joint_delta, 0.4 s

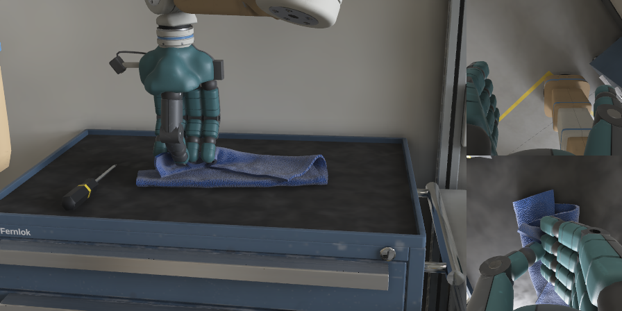R joints -6 64 97 63 -87 51, 358 -571 58, 0 -1 -100, 69 -73 1, 0, tips 0 -12 179, 43 5 183, 14 5 183, -14 5 183, -43 5 183. L joints 49 13 57 15 -104 97, 653 241 98, 0 0 -100, 0 -100 0, 156, tips 0 97 180, 43 -93 183, 14 -93 183, -14 -93 183, -43 -93 183. Torso joints 728. Camera -586 -41 407, 79 -53 -32, -57 -82 -3

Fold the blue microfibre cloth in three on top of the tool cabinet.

R554539471537470466500t500527485i500488494m500488494r500488494l500488494 L499500501500500500500
